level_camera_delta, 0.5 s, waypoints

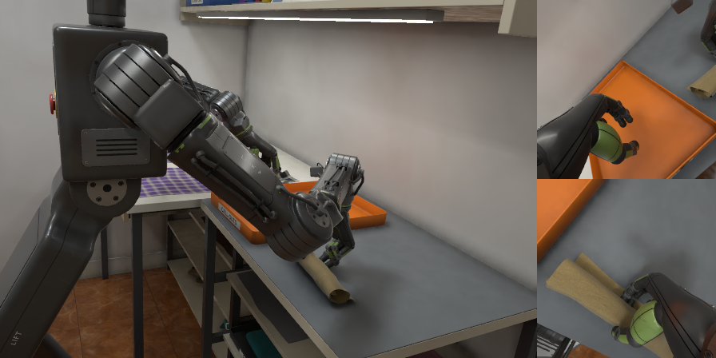R 137 487 939, -57 78 -28, 71 63 32, 37, tips 15 13 125, 24 65 126, 6 66 126, -10 43 56, -22 42 51. L 8 387 1200, -1 100 0, -97 0 -25, 30, tips 15 -24 124, 24 -69 125, 7 -69 125, -10 -40 66, -21 -39 59. Base. Camera 1318, 2 30 95, 100 -7 0

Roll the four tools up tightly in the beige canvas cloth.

R502497502502500496507t500499500i500512500m500514499r501497506l501498505 L500500500500501500499t500500500i500499500r500500500l500500500 B500500500
